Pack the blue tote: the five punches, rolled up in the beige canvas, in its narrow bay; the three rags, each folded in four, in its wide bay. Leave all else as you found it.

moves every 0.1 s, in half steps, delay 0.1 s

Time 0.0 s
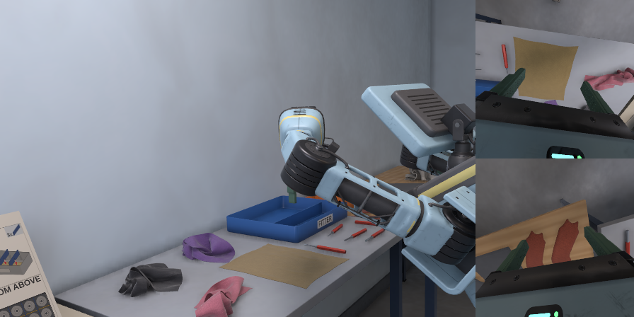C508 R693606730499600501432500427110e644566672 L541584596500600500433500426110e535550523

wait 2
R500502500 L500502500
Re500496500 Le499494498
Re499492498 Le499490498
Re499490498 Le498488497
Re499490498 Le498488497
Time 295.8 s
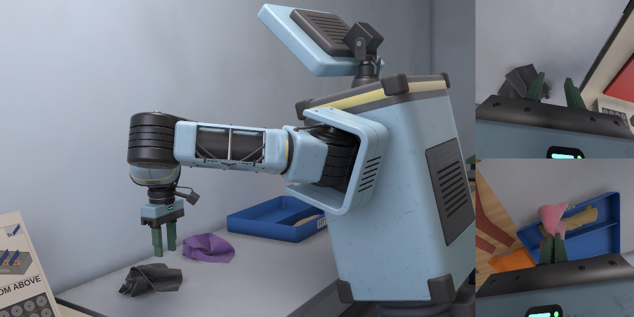C508 R575583712500600500428500430003e645540681 L449606557500600500448500414040e460528485

hold
hold
hold
hold
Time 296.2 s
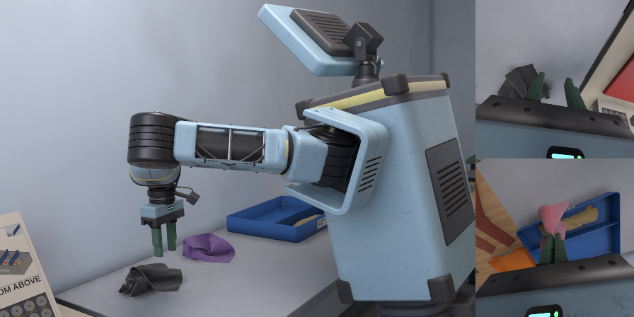C508 R575583712500600500428500430003e645540681 L449606557500600500448500414040e460528485

hold
hold
hold
hold
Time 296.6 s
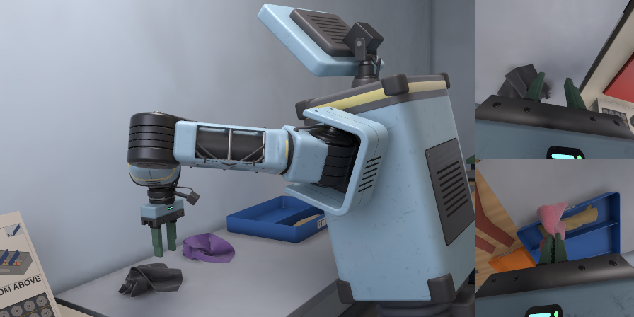C508 R575583712500600500428500430003e645540681 L449606557500600500448500414040e460528485

hold
hold
hold
hold
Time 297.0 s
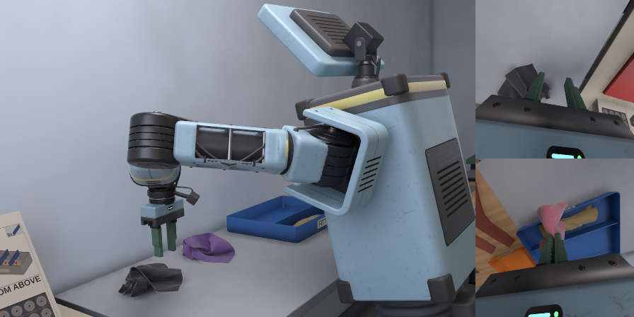C508 R575583712500600500428500430003e645540681 L449606557500600500448500414040e460528485

hold
hold
hold
hold
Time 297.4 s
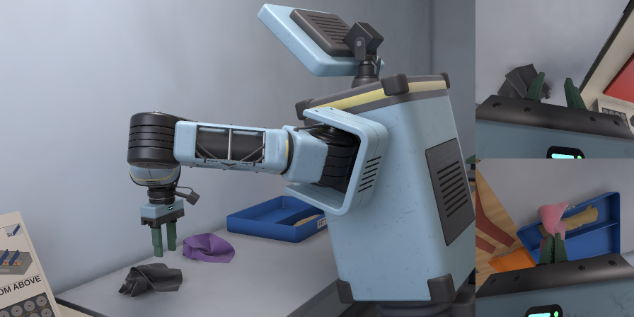C508 R575583712500600500428500430003e645540681 L449606557500600500448500414040e460528485

hold
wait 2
R499502463502498499500
R497504426503494498500
R497506413503494498500
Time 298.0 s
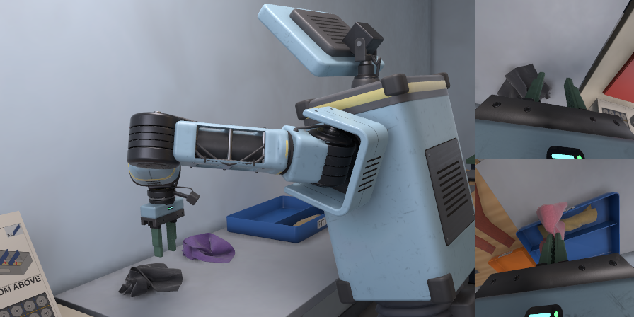C508 R575584709501600501429501430003e646540681 L449606557500600500448500414040e460528485

R496510414502496496500
R490514416502496496500
R487518419503494498500e490494503
R482520420503494498500
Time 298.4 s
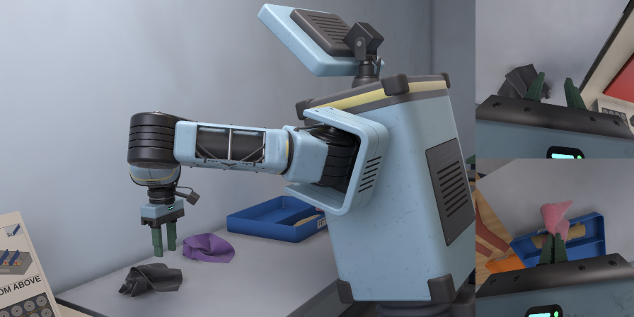C508 R574586690503600504432505427003e648540680 L449606557500600500449500414040e460528485

R479518422503494498500
R475520426502494496500
R471524428503496495500
R468526431508496494500
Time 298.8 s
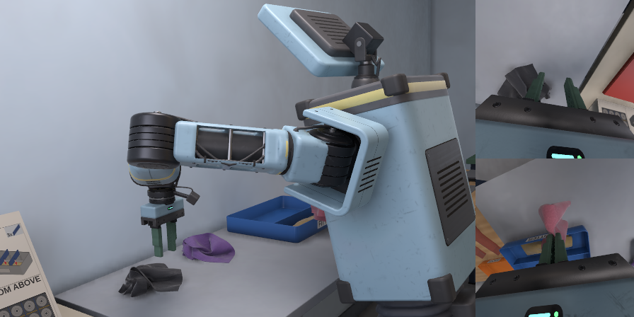C508 R569590673505600507436509424003e642540682 L449606557499600500449500414040e460528485

R465530430511496491500
R462534433513496490500
R460540433513494490500e387508508
R459540435511494489500e379510499
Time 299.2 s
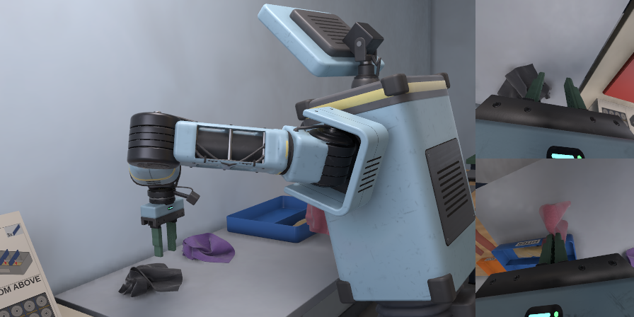C508 R562597658511598515439519423003e623542686 L449606557499600500449500414040e460528485

R456542435513496490500e373516488
R455542436513498490500e373510478
R455540436514500489500e370500465
R454542435514500489500e370496452
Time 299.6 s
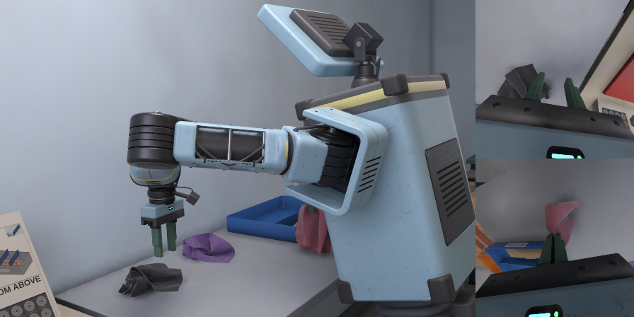C508 R552606644519595525443531424003e596544684 L449606557499600500449500414040e460528485

R452544436513500490500e376498443
R455542439513500490500e385498435
R457540442514498492500e397500428
R459536445512498493500e417510430
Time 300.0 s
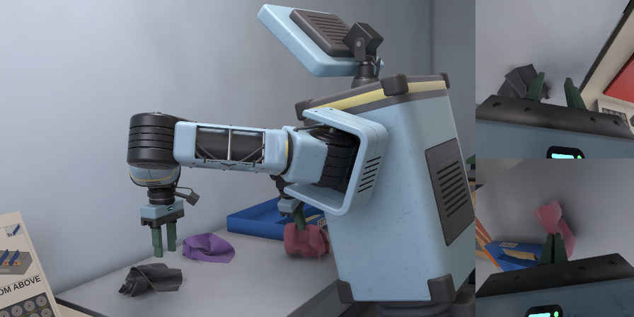C508 R542616631527590535446544428003e569544672 L449606557500600500449500414040e460529485

R462538449508500494500
R463536450506500495500
R464532452506500495500
R466532453508500494500e452522433
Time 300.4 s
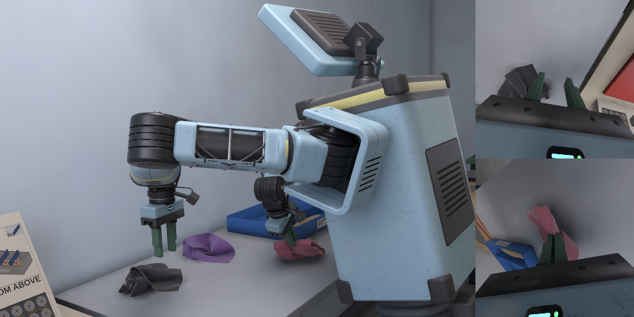C508 R533623619532585541449552432003e553548657 L449606557500600500449500414040e460528485

R467534455508500494500e452508426
R468532456509498495500e459508428
R473526463508498497500
R485516478503500498500
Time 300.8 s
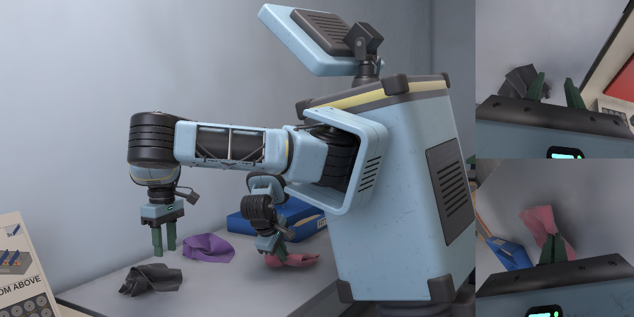C508 R526631609536581547452559435003e543552642 L449606557499600500449500414040e460528485

R495506494
hold
hold
R503478508494500505500
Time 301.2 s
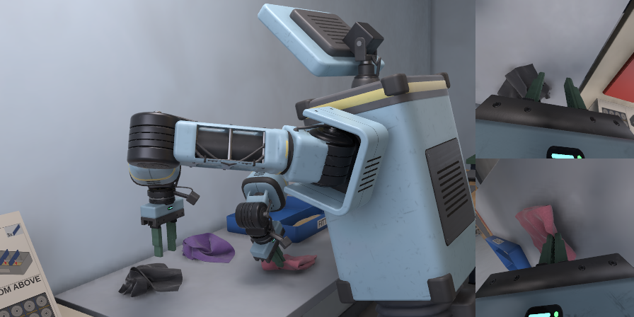C508 R524633607537580548452560436003e541554637 L449606557499600500448500414040e460528485

R507458515489500509500
R509450521487500510500
R507450522487500510500
R502446522486500511500
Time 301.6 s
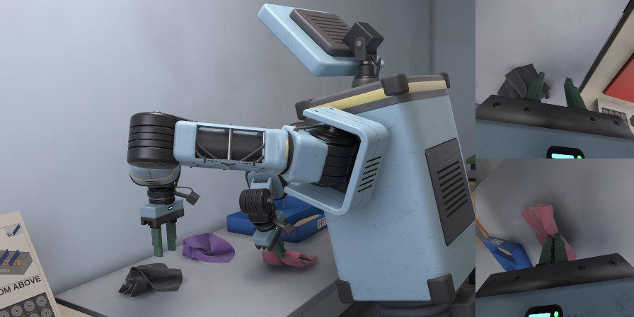C508 R525626609532585543449553432003e544548645 L449606557500600500448500414040e460528485

R500444523485500510500
R497440528485500510500
R492434535484500512500
R484428541483502514500
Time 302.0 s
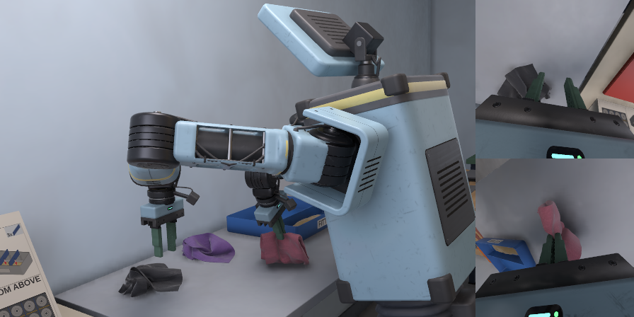C508 R525613614525591533446541427003e552539657 L449606557500600500449500414040e460528485

R476428547483500511500
R469438548483500511500
R462446545483500514500
R455458543486500511500
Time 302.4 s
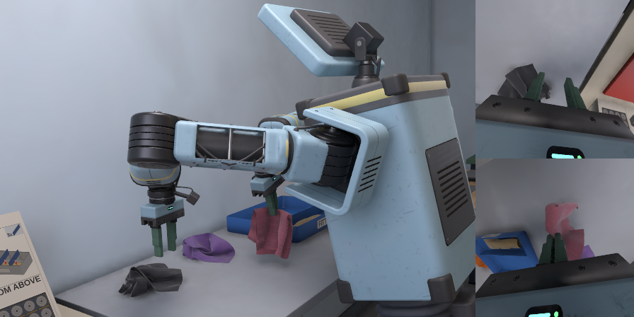C508 R520598624515597520442526423003e564532667 L449606557500600500448500414040e460528485

R449466542489500509500
R445474543491500507500e508492504
R442476546491500507500e503494500
R438478547491500507500e496500498
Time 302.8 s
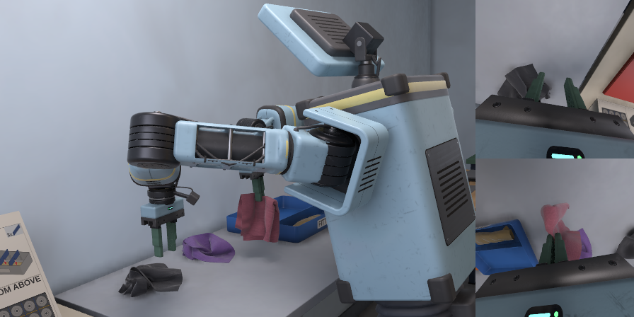C508 R510590634508599511441513421003e569530671 L449606557500600500449500414040e460528485

R433484550489500509500e488506494
R426488551489500509500
R429490549491500507500
R457498529
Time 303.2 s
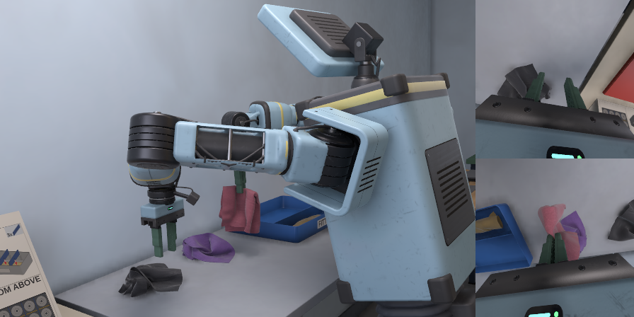C508 R495586645502600502440503420003e566531669 L449606557499600500448500414040e460528485

R485500510500500503500
hold
hold
hold
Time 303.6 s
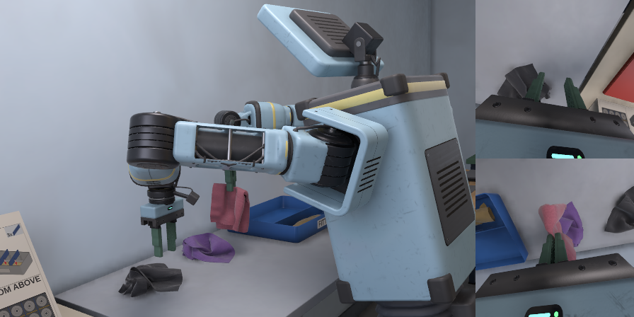C508 R489586648500600500440500420003e564532667 L449606557499600500448500414040e460528485

hold
hold
R500500500 B500499500
B500496500
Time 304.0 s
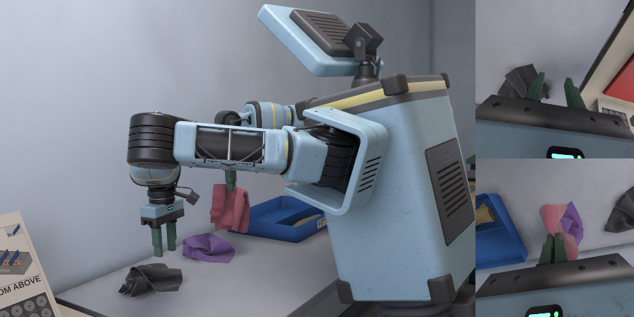C508 R489586648500600501440501420003e564532667 L448606557500600500449500414040e460528485

B500491500
B500487500
B500483500
B500479500
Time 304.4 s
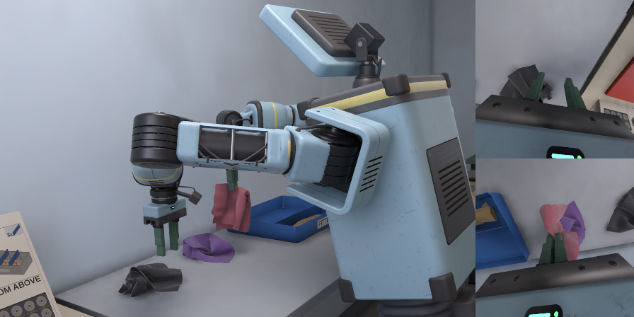C508 R491586651500600501440501420003e566532670 L450606559500600500449500414040e462528487

B500475500
B500472500
B500470500
B500468500
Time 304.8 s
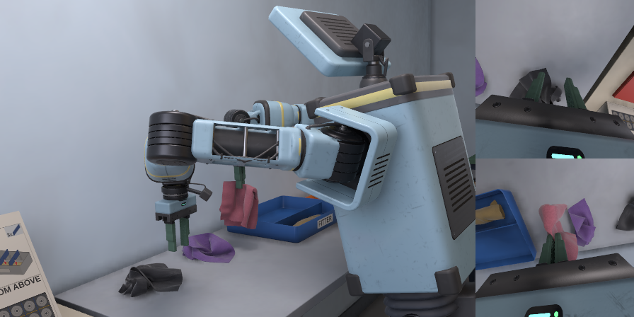C508 R498586659500600501440501420003e572532678 L457606568500600500448500414040e468528496

B500465500
B501463500
B501463500
B500462500
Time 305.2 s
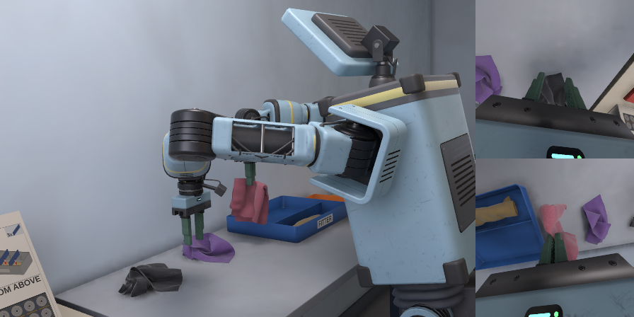C508 R507586671500600501440501420003e581532690 L466606580500600500449500414040e477528508

B500462500
B500463500
B500465500
B500465500
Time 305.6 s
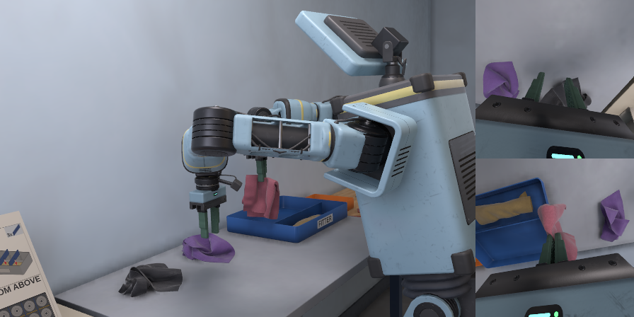C508 R517586685500600501440500420003e591532704 L476606593499600500448500414040e487528521

B500467500
B500470500
B500473500
B500476500
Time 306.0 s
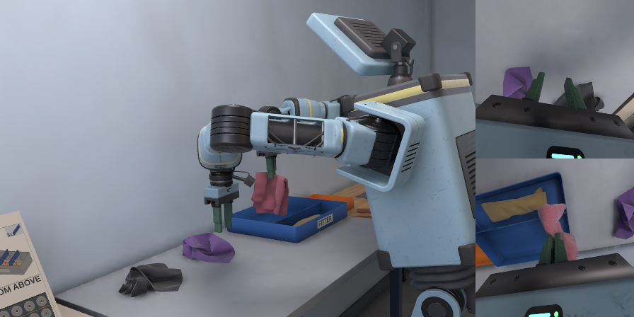C508 R525586697500600500440500420003e599532715 L484606605499600500448500414040e496528533

B500479500
B500483500
B500487500
B500492500
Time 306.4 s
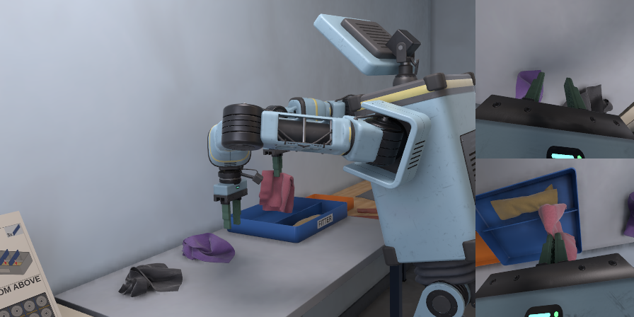C508 R531586704500600500440500420003e605532723 L490606613499600500448500414040e501528540

B500496500
hold
hold
hold
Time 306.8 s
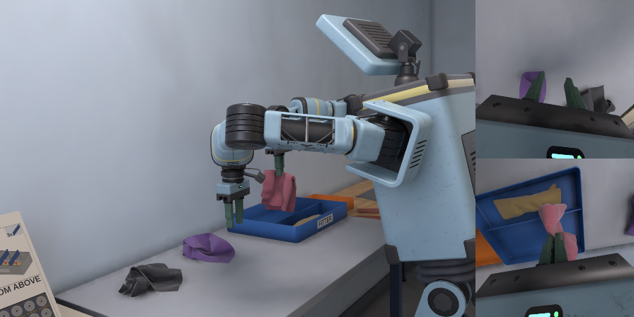C508 R532586706500600500440500420003e606532725 L491606614499600500448500414040e503528542

hold
hold
R497500502
R481506518
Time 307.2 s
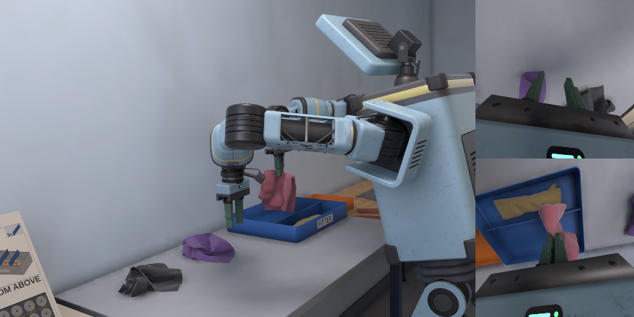C508 R532586706500600501440501420003e606532725 L491606614500600500448500414040e502528542

R463514534
R458520541
R461522538
R468522530
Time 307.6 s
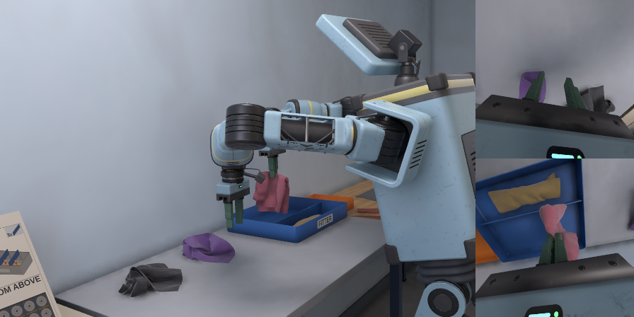C508 R526588712500600500440500420003e602534721 L491606614500600500449500414040e502528542

R474526525
R480528523
R488528520498502501500
R502532522495502504500
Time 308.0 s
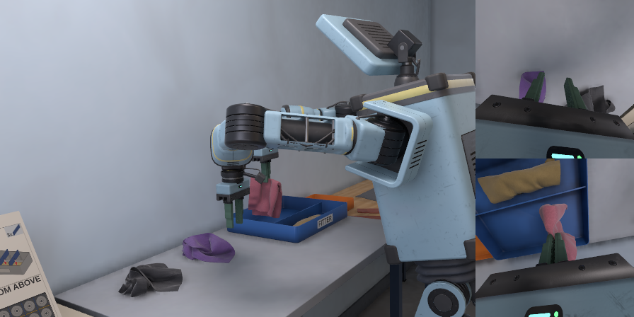C508 R520594718500600500440500420003e597538716 L491606614499600500448500414040e502528542

R515536526491500507500
R526540536489500509500
R533542542489500509500
R537542547491500507500
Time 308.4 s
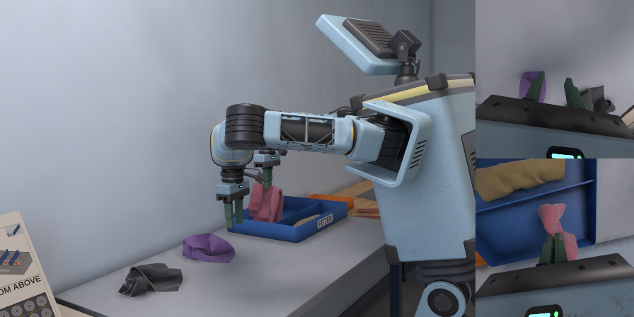C508 R522601724496600495440493420003e601543721 L491606614500600500448500414040e502528542

R540542550492500506500
R541544555494500505500
R543544558494500505500
R542542556492500506500
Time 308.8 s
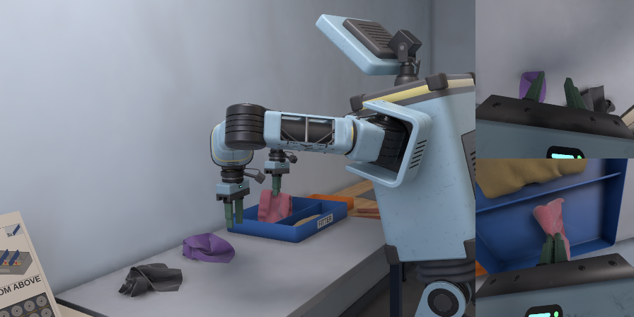C508 R531611735491599489440486421003e611548729 L491606614500600500448500414040e503528542

R541538555494500505500
R538534551495500504500
R537532547497500502500
R536530548497500502500
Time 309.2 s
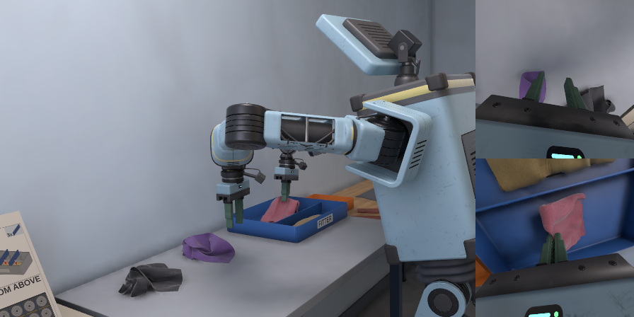C508 R540619747488598484441480422003e619554733 L491606614500600500448500414040e503528542

R533528545
R532526544498500501500
R532524541497500502500
R531522539
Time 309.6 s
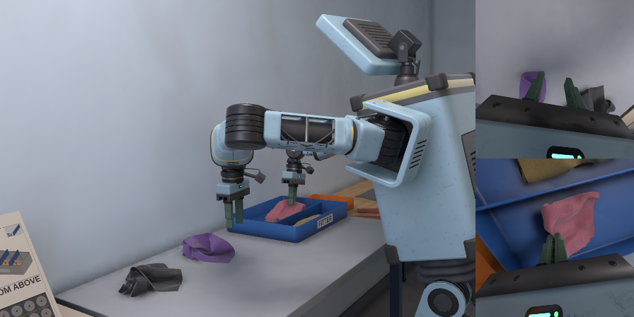C508 R547626757486597482441478422003e623557734 L491606614500600500449500414040e503528542

R526518536498500501500e506524498
R516512523e503524495
hold
R500498500500500500500
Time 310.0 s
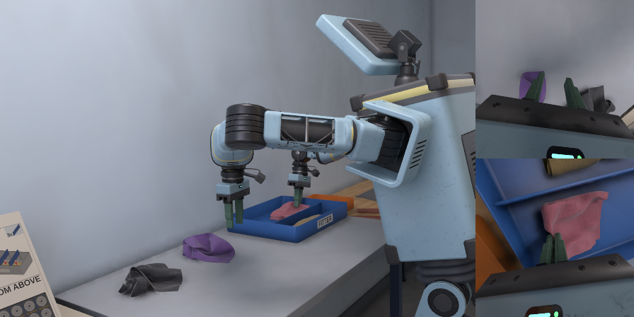C508 R553630764485597480442475423003e625562734 L491606614500600500448500414040e502528542

hold
hold
hold
R502504506503502498500
R505508509505504496500
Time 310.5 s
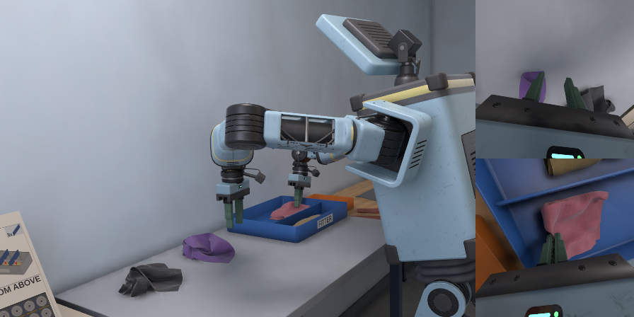C508 R553629764485597480442475423003e625562734 L491606614500600500449500414040e502528542

R506508511506506495500
R506508511507506492500
R506508511505506493500
R505508509506506495500
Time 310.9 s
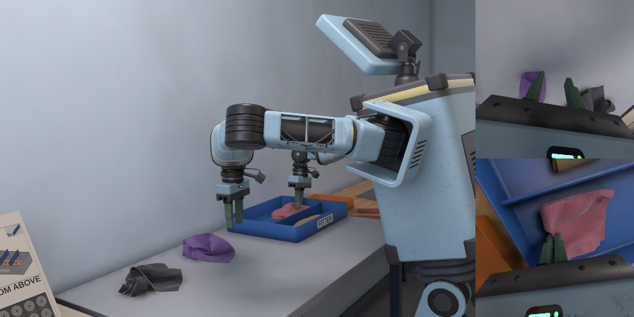C508 R554631766489598485438481424003e624562734 L491606614500600500448500414040e502528542

R503506508
hold
hold
hold
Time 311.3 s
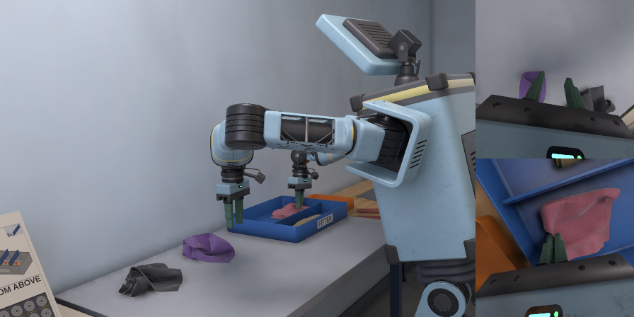C508 R555632768491599488435485425003e623562733 L491606614500600500448500414040e502528542

R500500500500500500508
R502500499500500500519
hold
R499498498499498498504
R499494498
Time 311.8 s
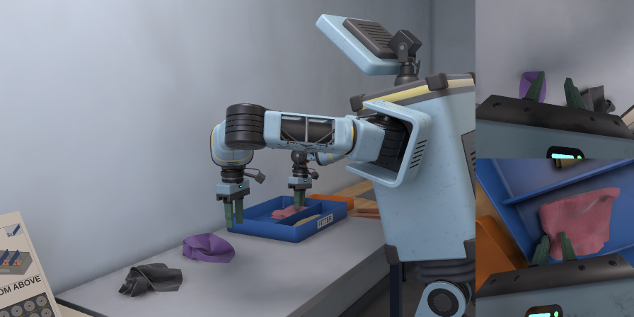C508 R555632768491599488436485425022e624562734 L491606614500600500448500414040e502528542

R499486498500500500500
R500478500
R499468498
R499460498
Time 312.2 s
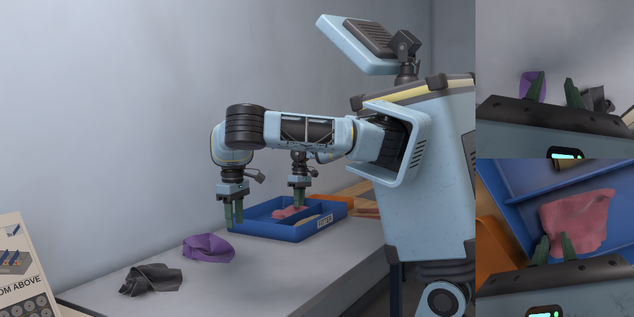C508 R555630767491599488436485425024e624560734 L491606614500600500448500414040e502528542

R500454497
R500454497
R500458497502500499504
R502462493503504498500
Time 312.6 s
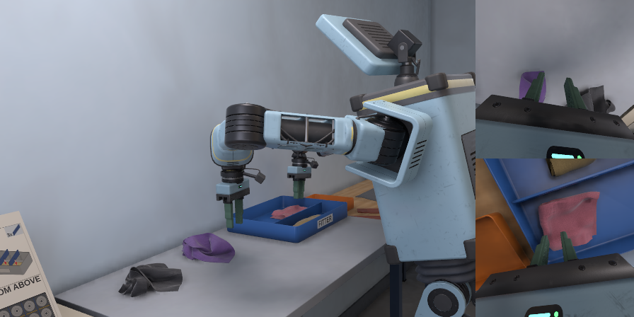C508 R555620767491599488436485425024e626556736 L491606614500600500448500414040e503528542

R500466487506508495500
R498470478507508492500
R498472471508508494504
R499474463508510494500
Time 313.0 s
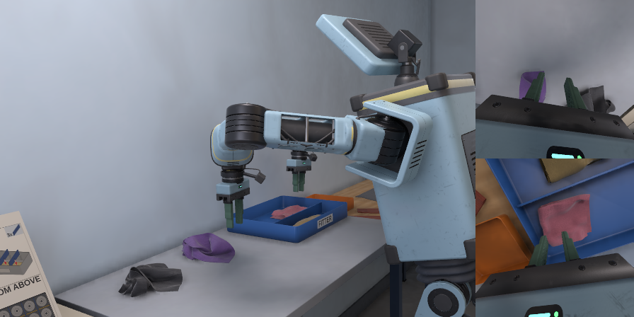C508 R555612764494600492432490427028e628552737 L491606614500600500449500414040e502528542

R498474456508510494500
R495478448505508493500
R496482450505508493500
R497488467505506496500
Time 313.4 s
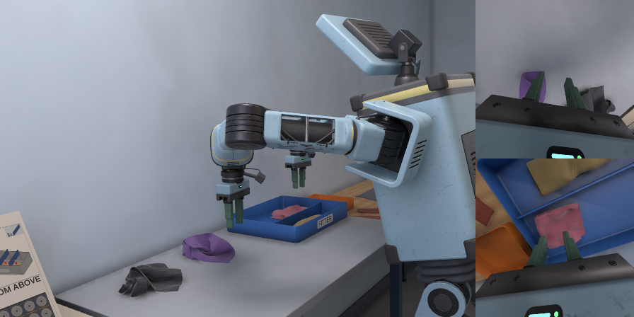C508 R554607754498600498427498432032e630549738 L491606614500600500448500414040e502528542

R499496488502502499503
hold
hold
hold
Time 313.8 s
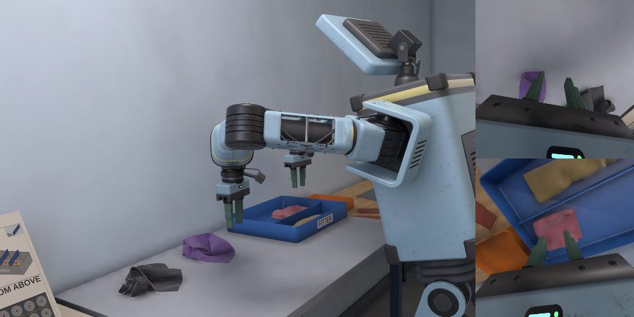C508 R554606750500600500425500434035e630548738 L491606614500600500448500414040e502528542

hold
L497516515500494500500
L494534531500488500500
L490540536500486500500
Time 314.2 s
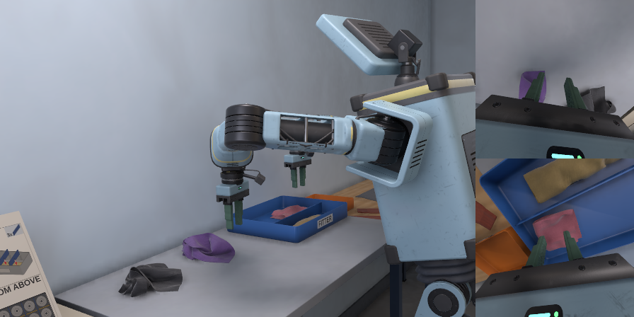C508 R554605750500600500425500434035e629548738 L491608616500600500451500413040e502529543

L488538537500486500500
L490538536502486499500
L492540535502486499503
L492540535500486500500
